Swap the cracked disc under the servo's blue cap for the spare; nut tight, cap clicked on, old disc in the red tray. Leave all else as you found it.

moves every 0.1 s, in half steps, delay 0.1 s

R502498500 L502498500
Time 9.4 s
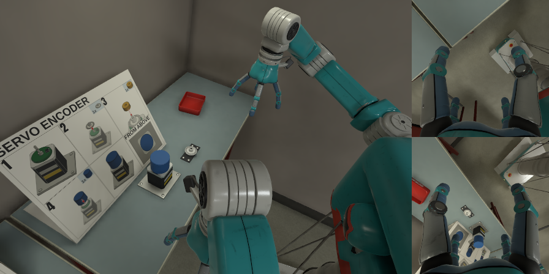C544 R551595393500600501473501404126t500427623i572500623m500572623r428500623e604574430 L516609285500600500528500596126t500573623i573500623m500427623r427500623e530580218

B504500498
B516500492
R498498500 L498498500 B530499482
B542499473
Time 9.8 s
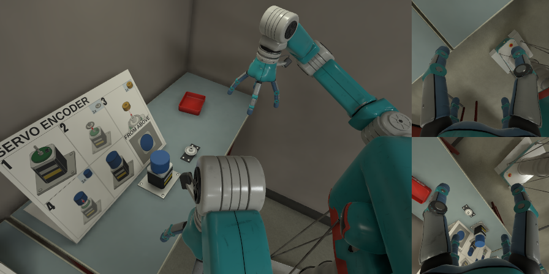C544 R548594396499600501471501404126t500427623i572500623m500572623r428500623e600574432 L509609289500600500530500595126t500573623i573500623m500427623r427500623e522580222

B552498469
R502496500 B557497469
L500496502 B558496472
B554496479
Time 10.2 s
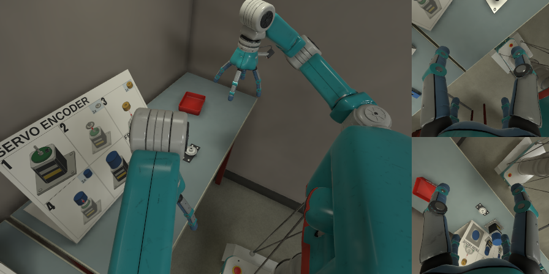C544 R536595412500600501461501408126t500427623i572500623m500572623r428500623e593574442 L486610310500600500540500591126t500573623i573500623m500427623r427500623e492580241

B546495487
R504494496 B533494496
B518494509
hold
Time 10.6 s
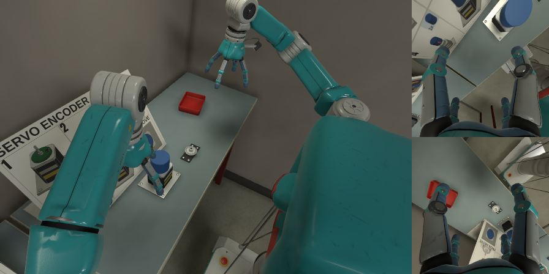C544 R530595422500600500454500411126t500427623i572500623m500572623r428500623e591574447 L474610324500600500547500589126t500573623i573500623m500427623r427500623e476580255

L505496492
hold
hold
hold
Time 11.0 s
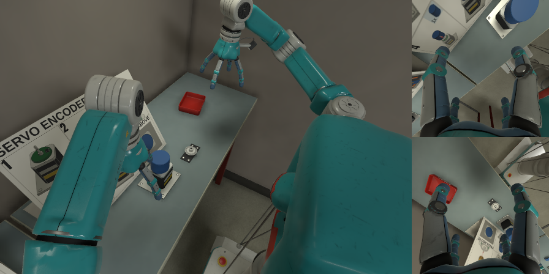C544 R527595420500600501458501409126t500427623i572500623m500572623r428500623e584574448 L473609320500600500544500590126t500573623i573500623m500427623r427500623e477580251

hold
hold
hold
hold
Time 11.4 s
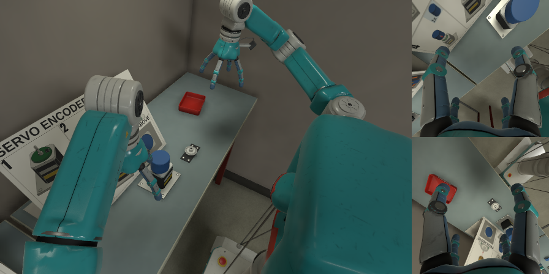C544 R527595420500600501458501409126t500427623i572500623m500572623r428500623e584574448 L473609320500600500543500590126t500573623i573500623m500427623r427500623e477580251

R500498496t500501500i499500500m500499500r501500500 L500498496500502500500t500499500i499500500m500501500r501500500 B500500500
R492504481500494500500t500509500i495500500m500495500r505500500e490494495 L498498478500512500500t500491500i491500500m500509500r509500500e504492474
R477510464500486500500t500505500e479488488 L490500453500522500500t500488500i488500500m500512500r512500500e507484448
R463518440500478500500t500504500i496500500m500496500r504500500e466476477 L483500424500534500500t500489500i489500500m500511500r511500500e514468417
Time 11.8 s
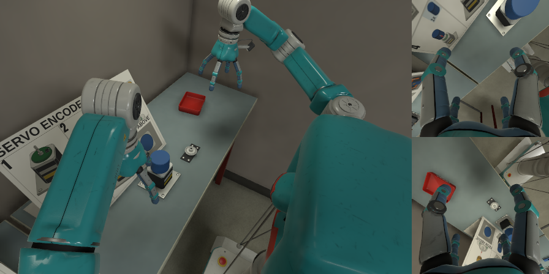C544 R524596416500600501462500407121t500434624i568500624m500568624r432500624e582573447 L472610315500600500551500586117t500565624i565500624m500435624r435500624e477578246

R453524425500474500500t500502500i496500500m500496500r504500500e455466468 L480502410500546500500t500492500i489500500m500511500r511500500e525462404
R447528419500472500500t500503500i496500500m500496500r504500500e447464459 L483500420500550500500t500494500i489500500m500511500r511500500
R447528419500472502500e440484456 L489500443500548500500t500495500i489500500m500511500r511500500
R445530419500470502500t500502501i495500501m500495501r505500501e432506454 L495500469500550500500t500495500i489500500m500511500r511500500
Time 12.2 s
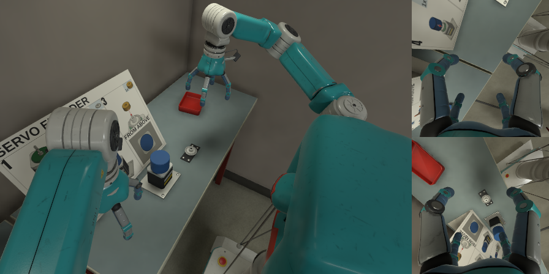C544 R513602400500600501482501402114t500436624i564500624m500564624r436500624e571567439 L468611299500600500577500564095t500556624i552500623m500448623r448500623e481574230

R445528419500470500500t500517502i473500501m500473501r527500501e428514447 L499498490500550500500t500494500i489500500m500511500r511500500
R445528417500470500500t500504501i493500501m500493501r507500501e431512442 L502494498500548500500t500492500i489500500m500511500r511500500
R447528417500470502500t500516500i476500499m500476499r524500499 L502494500500548500500t500492500i488500500m500512500r512500500
R447528417500470502500t500491498i514500498m500514498r486500498 L502496500500550500500t500491500i488500500m500512500r512500500
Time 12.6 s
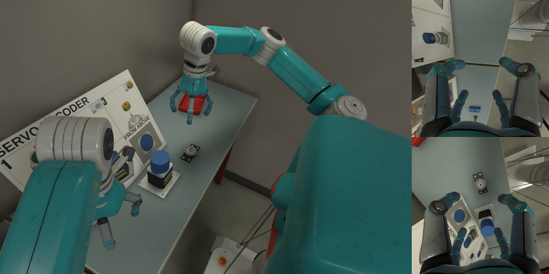C544 R500609382500600501504501400089t500446625i548500625m500548625r452500625e556570426 L468610298500600500595500532074t500548624i540500624m500460624r460500624e481575228

R447530419500472502500 L502498500500550500500t500492500i495500500m500505500r505500500
R445530419500472502500 L502498500500550500500t500489500i494500500m500506500r506500500e502492500
R447532419500472500500 L502498498500548500500t500488500e504486496
R454546428500476500500 L502496498500548500500t500489497i482500494m500518494r518500494
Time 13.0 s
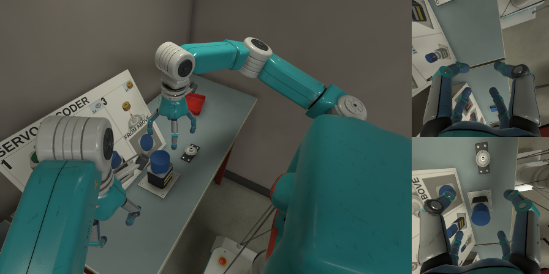C544 R488616365501600501525501403110t500438623i561500624m500561624r439500624e544574409 L468611298500600500600500495055t500536624i532500624m500468624r468500624e482574228

R461564440500484502500 L500496498500550500500t500497500i498500500m500502500r502500500
R477578466500492502500 L500498500500550500500t500499500i502500500m500498500r498500500
R491578485 L502498500500548500500
R499564494e496532500 L504496500500540500500
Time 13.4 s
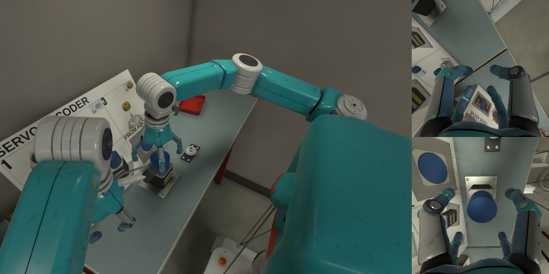C544 R482632357500600501533501406111t500437623i562500623m500562623r438500623e539583401 L468611298500600500592500460047t500531623i529500623m500471623r471500623e481575229

R502544498e500518502 L502496500500532500500e502496500
R502518500 L502496500500518500500
R502502500
L502498498
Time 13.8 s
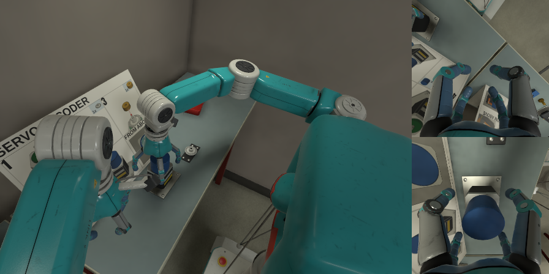C544 R482638357500600501533501405111t500437623i562500623m500562623r438500623e539585401 L468610298500600500584500446048t500531623i531500623m500469623r469500623e482575229

hold
hold
hold
L502496498
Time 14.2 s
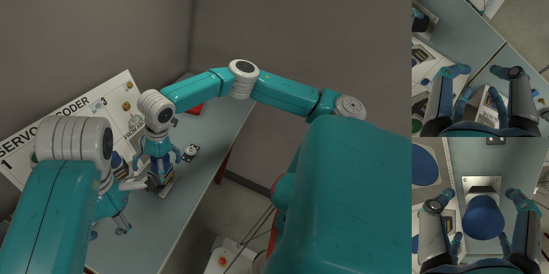C544 R482638356500600501533501405111t500437623i562500623m500562623r438500623e539585401 L468611298500600500585500447048t500531623i531500623m500469623r469500623e482575229

R504494498 L504494498
hold
hold
hold
R505488507t500504500i497500500m500497500r503500500
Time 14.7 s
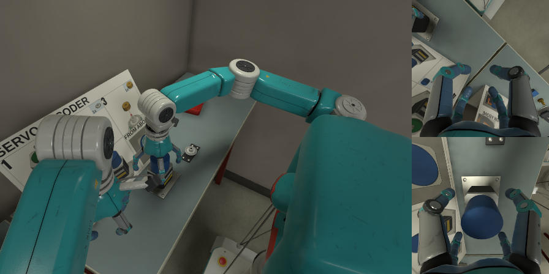C544 R483638356500600501533501405111t500437623i562500623m500562623r438500623e539585401 L468610298500600500585500447048t500531623i531500623m500469623r469500623e482574228

R509480513t500513500i489500500m500489500r511500500
R507482511i489500500m500489500r511500500 L502496500500502500500
R504492502i489500500m500489500r511500500 L502498500500506500500
Rt500504500i489500500m500489500r511500500 L500498500500508500500
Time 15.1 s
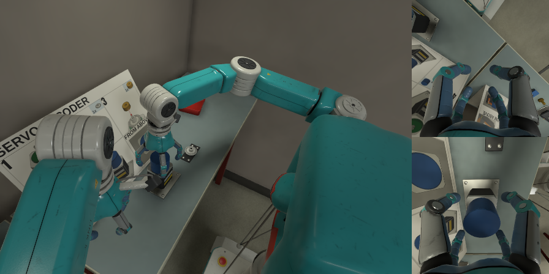C544 R484635358500600501533501405091t500449623i553500623m500553623r447500623e540584404 L468610298500600500584500446048t500531623i531500623m500469623r469500623e482574228

Rt500503500i488500500m500488500r512500500 L502498498500510500500
Rt500504500i488500500m500488500r512500500 L502496498500512500500
Rt500507500i488500500m500488500r512500500 L502496498500512500500
Rt500508500i488500500m500488500r512500500 L502498500500510500500
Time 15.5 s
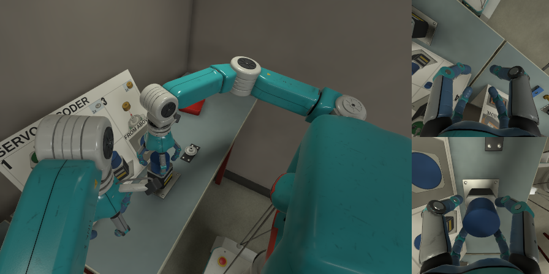C544 R484635358500600501533501405071t500454623i539500623m500539623r461500623e540584404 L468610298501600500579500438048t500531623i531500623m500469623r469500623e481575229

Rt500510500i495500500m500495500r505500500 L502498500500510500500
Rt500512500i500500499m500499500r506500500 L502498500500510502500
Rt500507499i497500499m500497499r502500499 L500496500500512502500
Rt500508497i481500494m500481494r518500494 L502496500500512500500
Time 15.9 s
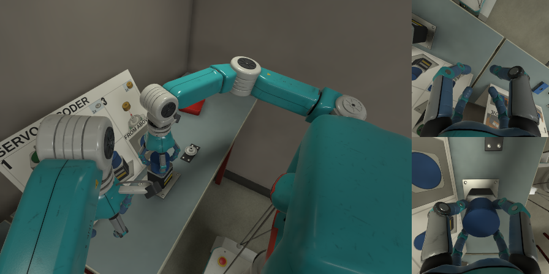C544 R484635358500600501533501405056t500466623i536500623m500535624r467500624e540584403 L468610298500600500574500432048t500531623i531500623m500469623r469500623e481575229

Rt500521490i460500481m500461480r537500480 L502498498500510500500
Rt500535480i448500461m500449461r550500461 L502498498500510500500
R502494500t500536478i447500457m500448457r551500457 L502496498500512500500
R502488500 L502496500500512500500
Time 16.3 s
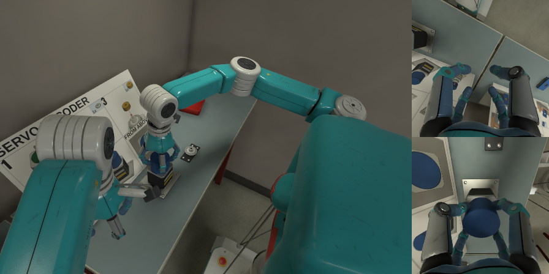C544 R484636358500600501533501405050t500468621i534500623m500532622r470500622e540584403 L468610298500600500568500427048t500531623i531500623m500469623r469500623e481575229

R502476500t500534479 L502498500500510500500
R502456500t500534480i447500457r549500458 L502498498500510500500
R504440502 L502498498500512500500
R519432516 L502496498500512500500
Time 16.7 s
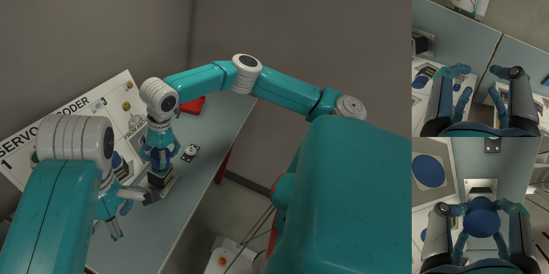C544 R484628358500600501533501405050t500469621i534500623m500532622r470500622e540580403 L468610298500600500562500421048t500531623i531500623m500469623r469500623e481576229

R537438535 L504496504500510500500
R555470555 L508500525500510500500
R568504568e550498591 L514502547500510500500
R574520575 L519506574500512500500
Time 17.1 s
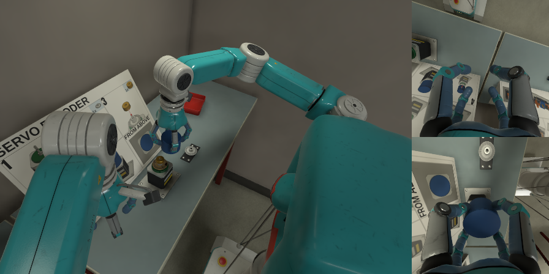C544 R494622369499600501533501405050t500469621i534500623m500532622r470500622e547576417 L470611303500600500555500417048t500531623i531500623m500469623r469500623e480576234

R576522575 L526506595500512500500e484500587
R576520573 L529506605502510500500e492482592
R576522573 L529508605502510502500e499478594
R576522575 L529510605500510502500
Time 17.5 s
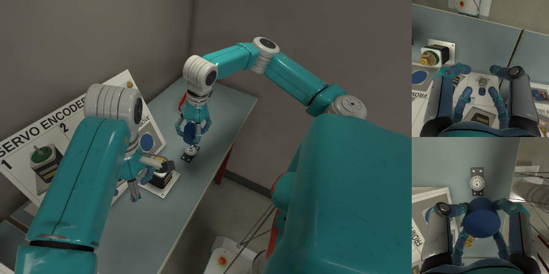C544 R511627385499600501533501405050t500469621i534500623m500532622r470500622e562578435 L475613324500600500548500412048t500531623i531500623m500469623r469500623e478574253

R574524575 L529508605500510500500
R570530571 L528506607502512500500
R566544564 L529510603502512500500
R552564551 L526528593502512502500
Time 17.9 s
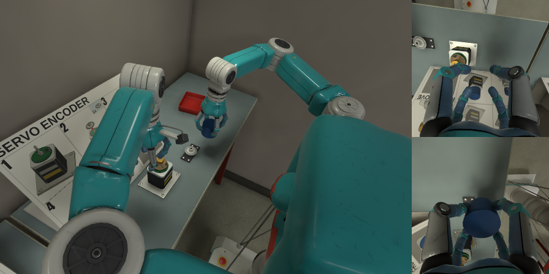C544 R524633399499600501533501405050t500469621i534500623m500532622r470500622e576581445 L480615344501600500541500409048t500531623i531500623m500469623r469500623e480574270

R537578535 L519546578502510502500
R519568516 L512552547500508500500
R508548505 L506544519500506500500
R502524498 L502524502502504500500
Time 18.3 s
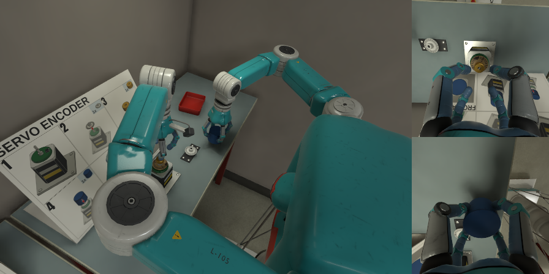C544 R530649406500600501533501406050t500469621i534500623m500532622r470500622e586589451 L484626358500600499535499406048t500531623i531500623m500469623r469500623e485580286

L502506500
R502498500
hold
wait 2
R500506498498500500500t500533481i447500456 L504516496500518500500
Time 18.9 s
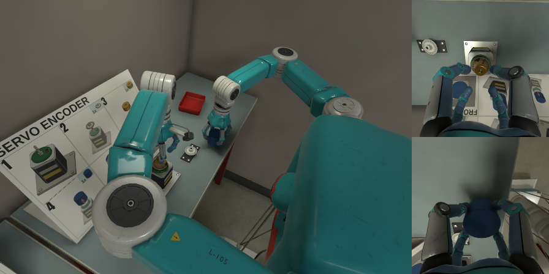C544 R530650406500600501533501406050t500469621i534500623m500532622r470500622e586590451 L484627359500600500534500406048t500531623i531500623m500469623r469500623e484581286

R500516498 L507536495500532500500
R500520498 L505538494500534500500
R502516498 L502526498500526502500
L502514498500514502500
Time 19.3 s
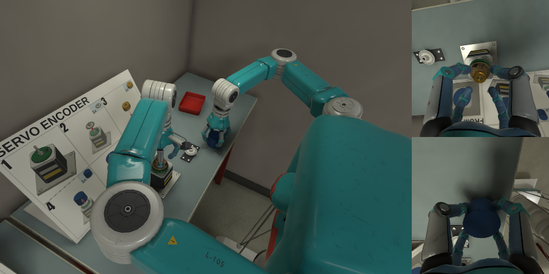C544 R530654405500600500533500406050t500469621i534500622m500532622r470500622e586592451 L484634358500600500514500401048t500531623i531500623m500469623r469500623e483585285

hold
hold
L500496500500500500500
hold
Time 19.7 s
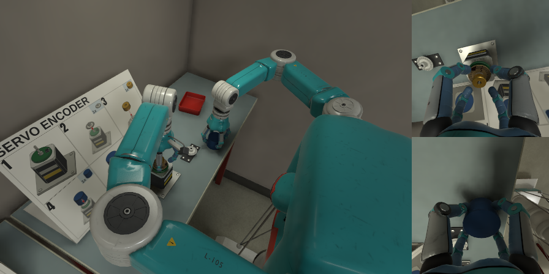C544 R530655405500600500533500406050t500469621i534500622m500532622r470500622e586592451 L485635358500600500511500401048t500531623i531500623m500469623r469500623e483585285

hold
Rt500526488i454500471m501455471r542500472 Lt500496500i496500500m500504500r504500500
Rt500509497i481500494m500482494r517500494 Lt500495500
Rt500499500i500500501m500500501r500500501 Lt500495500i496500500m500504500r504500500
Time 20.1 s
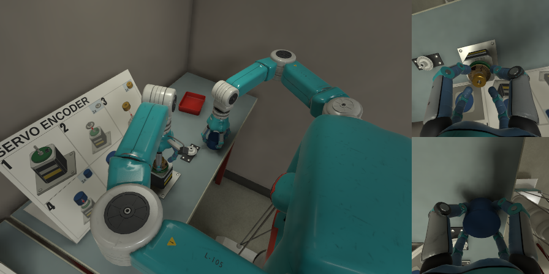C544 R530655405500600500533500406050t500469621i534500623m500533623r470500622e586592451 L484635358500600500511500401045t500529623i529500623m500471623r471500623e483585285

Rt500498500i502500500m500502500r499500500 Lt500495500i496500500m500504500r504500500
Rt500497500i503500500m500503500r498500500 Lt500495500i496500500m500504500r504500500
Rt500497500i503500500m500503500r497500500 Lt500495500i496500500m500504500r504500500
Rt500487501i512500500m500513500r484500500 Lt500495500i496500500m500504500r504500500
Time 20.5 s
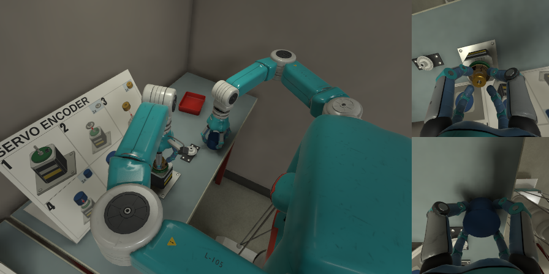C544 R530655405500600500533500405057t500465621i537500623m500536623r467500623e586592451 L484635358500600500511500401034t500523623i525500623m500475623r475500623e484585285

Rm500513500r483500500 Lt500495500i496500500m500504500r504500500
Rt500490501i509500500r487500500 Lt500495500i496500500m500504500r504500500
Lt500495500i496500500m500504500r504500500
Rm500502500 Lt500495500i496500500m500504500r504500500
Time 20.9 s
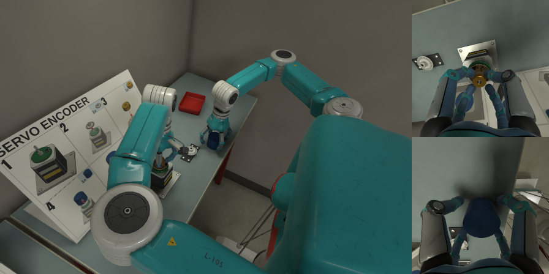C544 R530655405500600500533500405081t500453623i548500623m500548623r452500623e586592451 L484635358500600500511500401024t500517623i521500623m500479623r479500623e484585285

Lt500500499i495500500m500505500r504500500
Rt500499500 L502498500500498500500t500501499i501500500m500505500r505500500
R500498500500498500500 L502498500500490500500i501500500m500500499r505500500
L502498500500478500500m500499499r505500500
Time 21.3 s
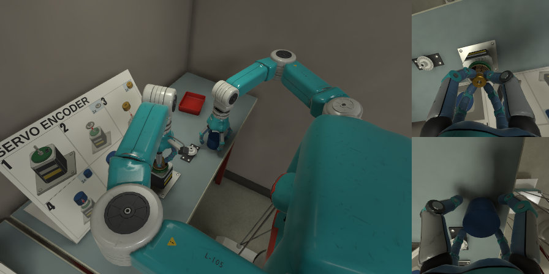C544 R530655405500600500533500406083t500452623i549500623m500549623r451500623e586592451 L485635358500600500512500401022t500517623i520500624m500482624r484500623e484585285

L502498498500458500500t500492497i487500495m500512495r510500495
R502492498 L504498500500438500500t500478487i467500479m500532479r529500478
R502478498 L504496500500414500500t500471479i460500467m500540467r537500466
R502462500 L504496500500396500500m500537469r536500468
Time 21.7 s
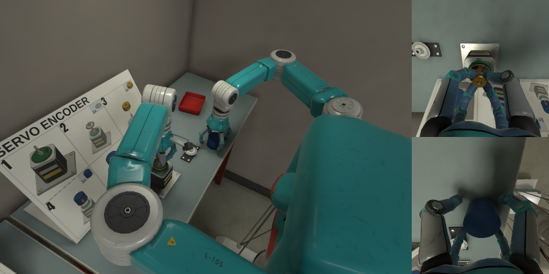C544 R530654405500600500534500406084t500451623i549500623m500549623r451500623e586591451 L484635358500600500547500412017t500516622i518500623m500485622r487500622e484585285

R502448500500502500500 L504494500502386500500t500470476i459500462m500540463r538500462
R502442500 L502494500502386500500t500468473i456500457m500542457r540500457
R500440498 L502494502500386500500t500466468i455500450m500544450r542500450
R502442500 L502494502500384502500t500466469r542500451
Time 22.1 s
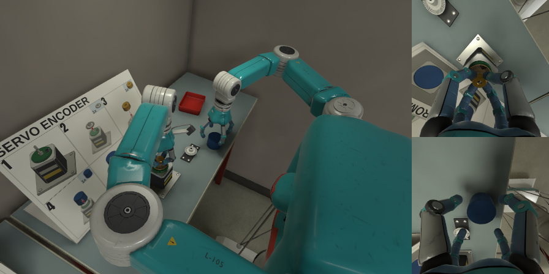C544 R530645405500600500533500406084t500451623i549500623m500549623r451500623e586587451 L485636357501600500594499465016t500515622i517500622m500485622r487500622e483585285

R500440500e502466496 L500494502500384502500i455500451m500544451
R500442500 L500494502502386502500
R500448500 L498494502502384500500
R502456500 L498494502500384500500
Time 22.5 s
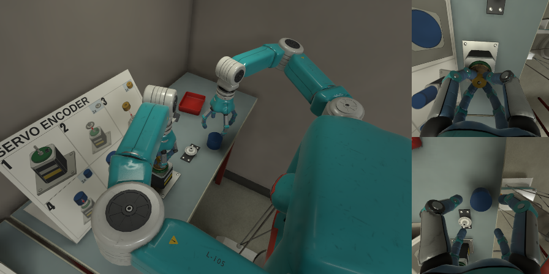C544 R530631405500600500533500405084t500451623i549500623m500549623r451500623e587580450 L485636358500600500583500556016t500515621i517500622m500485622r487500622e484584285

R502474500 L496492502500386500500
L496492502500384502500
L496494500500382502500
L494494499500384502500
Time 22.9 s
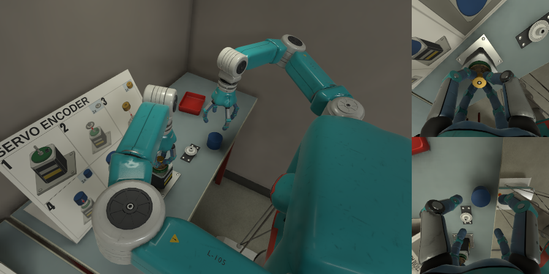C544 R530627405500600500533500406084t500451623i549500623m500549623r451500623e587578450 L486636358501600500513500599016t500515621i517500622m500485622r487500622e484583285

L494492497500386502500
L494492497500384502500
L494492495500384502500e501484494
L496492496500384502500e501482494
